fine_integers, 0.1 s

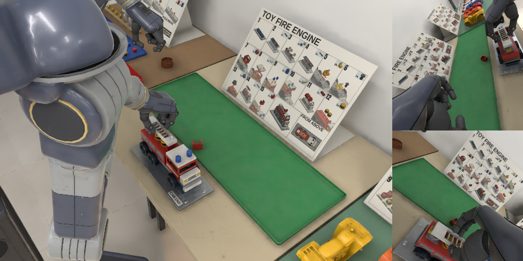R 317 43 130, 1 1 -100, 100 3 1, 21, tips 15 30 124, 23 66 125, 6 65 125, -10 43 56, -22 42 51. L 439 291 191, 0 0 -100, -47 88 0, 19, tips 16 -23 106, 17 -71 108, 6 -43 74, -10 -40 66, -21 -39 60. Base. Camera -5 -564 748, 43 59 -68, 81 -58 1
31686,4259,13001,-21866,-22480,-207,2091,1463,2954,12377,2325,6553,12494,586,6538,12478,-971,4333,5571,-2199,4168,5136,43881,29098,19134,7635,-30437,42,1884,1643,-2321,10643,1679,-7069,10756,627,-4341,7405,-996,-4036,6579,-2120,-3867,5988,0,0,0

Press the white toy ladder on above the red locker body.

31739,4242,12881,-21861,-22478,-210,607,1550,4667,11873,2237,5795,12252,584,5683,12146,-983,4273,5588,-2149,4126,5176,43869,29123,19134,7636,-30439,25,1891,1662,-2272,10693,1667,-7076,10755,629,-4378,7350,-1000,-4045,6535,-2092,-3859,5986,2,-1,0
